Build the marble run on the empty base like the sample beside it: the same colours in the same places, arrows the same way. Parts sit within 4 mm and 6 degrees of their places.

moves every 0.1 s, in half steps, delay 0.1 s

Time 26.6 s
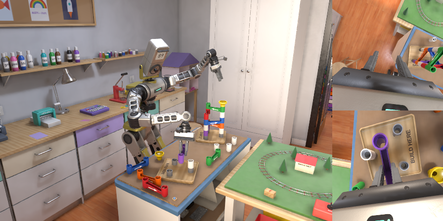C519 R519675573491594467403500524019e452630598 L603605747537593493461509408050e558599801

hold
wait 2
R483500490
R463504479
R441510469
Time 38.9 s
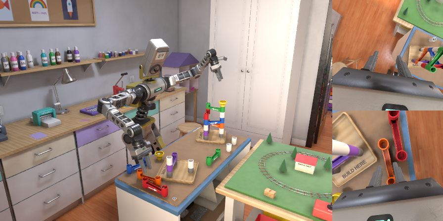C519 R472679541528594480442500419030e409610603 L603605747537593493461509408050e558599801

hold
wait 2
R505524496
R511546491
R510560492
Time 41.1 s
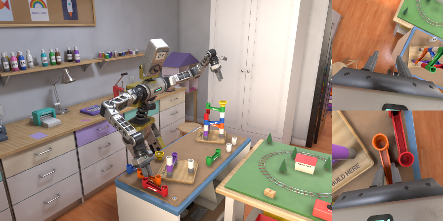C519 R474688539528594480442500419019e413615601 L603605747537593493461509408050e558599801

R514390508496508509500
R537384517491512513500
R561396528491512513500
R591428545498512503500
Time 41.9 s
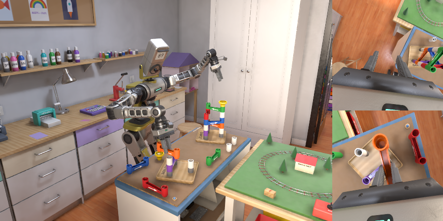C519 R502659554523594475432497427019e423617598 L603605747537593493461509408050e558599801

R539534525502502497500
R515526510
R505512503
R502502501
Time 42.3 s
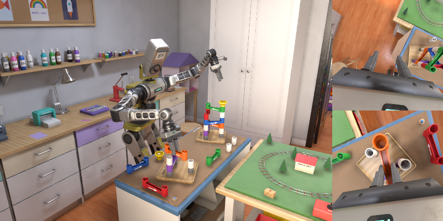C519 R509665558524594476431500428019e429620597 L603605747537593493461509408050e558599801

hold
R500500500
hold
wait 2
R515502518
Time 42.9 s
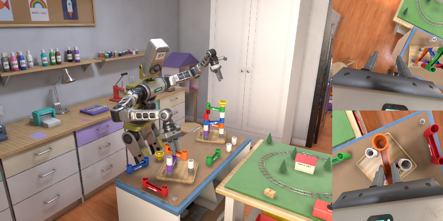C519 R510665559525594476431500428019e429620597 L603605747537593493461509408050e558599801

R531508536
R543518547
R543528547
R527532531
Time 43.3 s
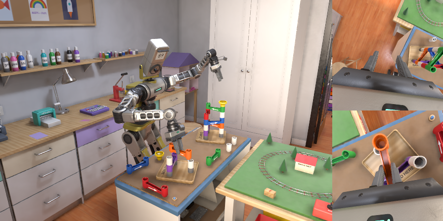C519 R516668566525594476431500428019e432622596 L603605747537593493461509408050e558599801

R511530512
R500524503
R500518500
hold
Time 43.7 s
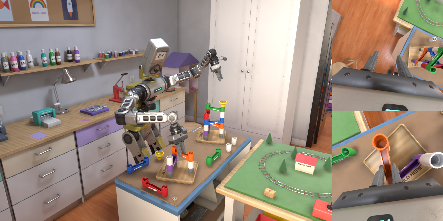C519 R519674569525594476431500428019e435624597 L603605747537593493461509408050e558599801

R500502500
hold
hold
R498502499500500500519
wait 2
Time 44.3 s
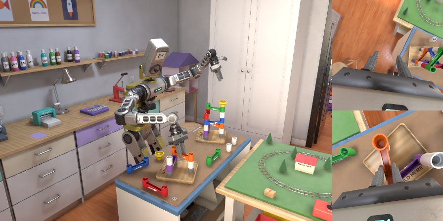C519 R518674569525594476431500428036e434624597 L603605747537593493461509408050e558599801

hold
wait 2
R500476500
R497452500500502500500
R477440498504514501500
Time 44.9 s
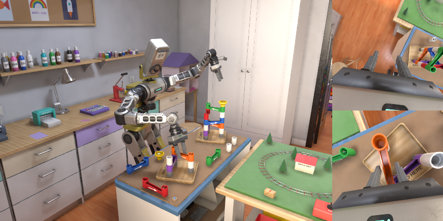C519 R518671569525594476431500428038e434623596 L603605747537593493461509408050e558599801

R449446496509530501506
R419470494510550500500
R399498495510566497500
R396516495506574492500
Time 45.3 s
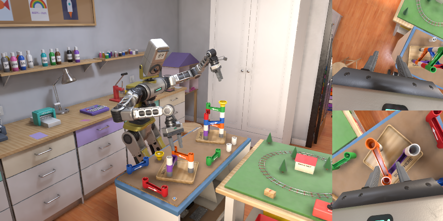C519 R509663568520595476417503444044e428620597 L603605747537593493461509408050e558599801

R405524496504576488500
R411530501505576489500
R413532505510576490500
R412534507514576498500
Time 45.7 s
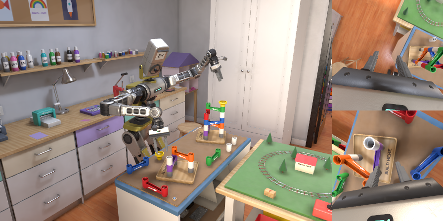C519 R485668568511595471401512503044e409609604 L603605747537593493461509408050e558599801

R410534510518576505500
R406536515518574513500
R405536516514566515500e482492512
R422528513506550512500e481490513
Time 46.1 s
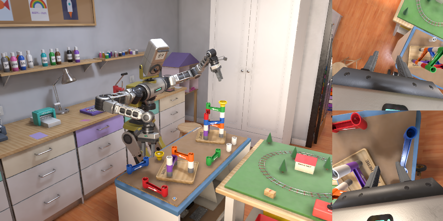C519 R469674570496598480414507550044e405606606 L603605747537593493461509408050e558599801

R447520509503532507500
R471512506500516503500
R489504502
hold
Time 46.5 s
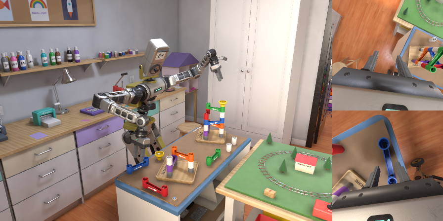C519 R456679572486598485430501571044e401603609 L603605747537593493461509408050e558599801

hold
hold
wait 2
R498524499
R497548498
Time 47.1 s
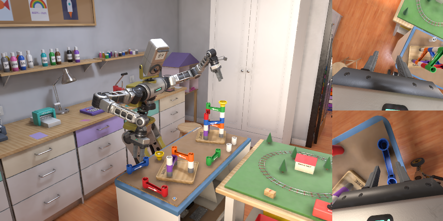C519 R456679572486598485430501571044e401604608 L603605747537593493461509408050e558599801

R497560498
R498554499
R500536500
R500516500
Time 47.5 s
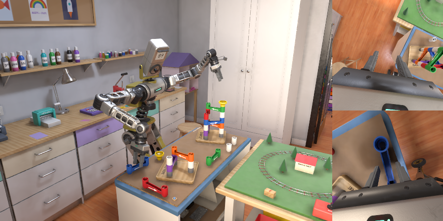C519 R455691572486598485430500571044e404606606 L603605747537593493461509408050e558599801

hold
R500502500
R502500501502500501468
hold
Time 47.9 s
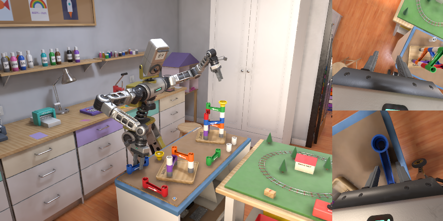C519 R455692571486598485430500571044e404606606 L603605747537593493461509408050e558599801

R501500498500500500500
hold
hold
hold
R502478497500500500490
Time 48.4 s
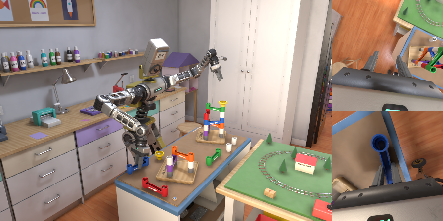C519 R455692571485598486430500571020e405606606 L603605747537593493461509408050e558599801

R510452492498502499500
R535430478495510494500
R563422463490518486500
R589422453481524472500
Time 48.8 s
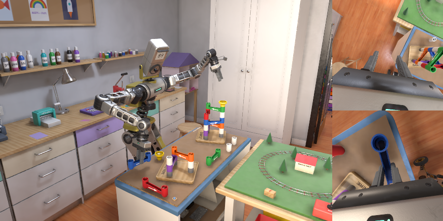C519 R462679567489598483435506576019e405607606 L603605747537593493461509408050e558599801

R606426454477530464500
R610432465491534479500
R609438481513538502500
R604446498525536520500e670560453
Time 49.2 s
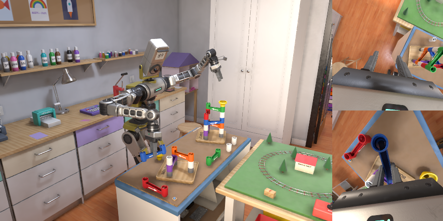C519 R482666560499597477454521586019e412612602 L602605747537593493461509408050e558599801

R595452508526532528500
R572458512515522523500
R548474512506512512500
R525488506e534486500
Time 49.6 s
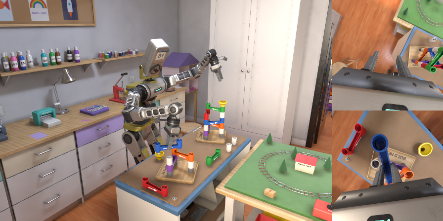C519 R500657561481598494471500596019e446620596 L603605747537593493461509408050e558599801

R512496501
hold
hold
hold
hold
